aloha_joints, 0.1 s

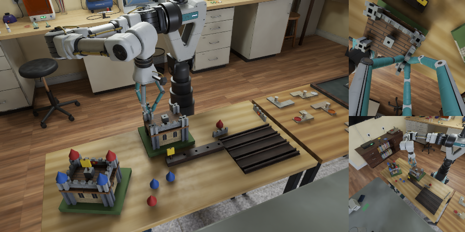R joints 107 83 -91 110 -81 104 -51, 380 -385 174, -11 2 -99, -17 -98 -1, 3, tips 0 -12 199, 4 4 199, -5 4 198. Torso joints 275. Base. Camera 1082 -665 720, -69 38 -61, 51 86 -4
[1.867, 1.443, -1.591, 1.922, -1.415, 1.818, -0.896, 0.02, 0.000, -0.012, 0.199, 0.004, 0.004, 0.199, -0.005, 0.004, 0.198, 0.275, 0.000, 0.000, 0.000]

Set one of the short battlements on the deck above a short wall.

[1.851, 1.452, -1.597, 1.921, -1.432, 1.802, -0.911, 0.00, 0.000, -0.001, 0.195, -0.008, -0.005, 0.193, 0.005, -0.002, 0.193, 0.275, 0.000, 0.000, 0.000]
